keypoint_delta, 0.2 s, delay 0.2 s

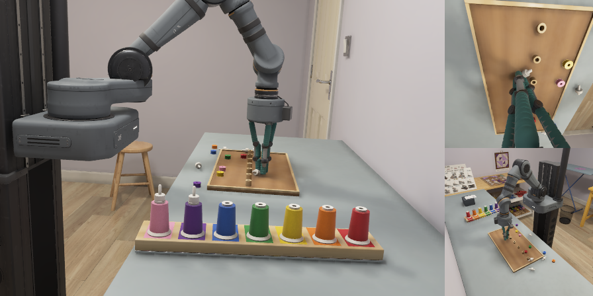R 126 309 1130, 1 100 -1, -77 1 -64, 9. Base. Camera 335, 1 22 98, 100 -5 0

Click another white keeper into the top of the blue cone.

R499503499509499507492499493 B500500500
